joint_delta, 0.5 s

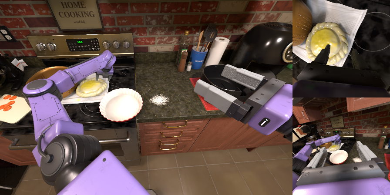R joints 125 51 87 130 88 11 29, 373 73 425, 25 97 -7, 97 -25 -1, 94. L joints 119 90 58 82 27 104 21, 420 715 86, -4 52 -86, 84 -44 -31, 68. Torso joints 785. Camera 111 52 587, 52 45 -72, 65 -76 0

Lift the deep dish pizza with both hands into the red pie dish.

R500499500499499500501500 L442463442444571387574490
